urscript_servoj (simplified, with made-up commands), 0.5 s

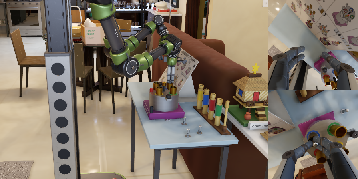R joints -36 17 91 24 -81 141, 480 121 944, -3 -7 -100, -21 -97 7, 3, tips 0 -9 145, 12 8 147, -12 13 147. L joints 27 8 114 39 -104 123, 490 359 1010, 0 1 -100, 70 -72 -1, 45, tips 0 32 146, 12 -30 147, -12 -31 147. Torso joints 709. Base. Camera 103 -1559 1501, 9 94 -34, 100 -9 1
right: servoj([-0.6359, 0.2987, 1.5849, 0.4113, -1.4054, 2.4575])
right: rq_move(250)
right: set_thumb([0.000, -0.009, 0.145])
right: set_index([0.012, 0.008, 0.147])
right: set_middle([-0.012, 0.013, 0.147])
left: servoj([0.4780, 0.1477, 1.9815, 0.6781, -1.8175, 2.1391])
left: rq_move(164)
left: set_thumb([0.000, 0.032, 0.146])
left: set_index([0.012, -0.030, 0.147])
left: set_middle([-0.012, -0.031, 0.147])
set_torso([0.709])
set_base([0.000, 0.000, 0.0000])

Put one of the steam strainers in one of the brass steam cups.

right: servoj([-0.5853, 0.2894, 1.6704, 0.3822, -1.4553, 2.5227])
right: rq_move(181)
right: set_thumb([0.000, -0.026, 0.146])
right: set_index([0.012, 0.026, 0.146])
right: set_middle([-0.012, 0.027, 0.147])
left: servoj([0.4770, 0.1471, 1.9832, 0.6776, -1.8178, 2.1402])
left: rq_move(163)
left: set_middle([-0.012, -0.032, 0.147])
set_base([0.000, 0.000, -0.0002])
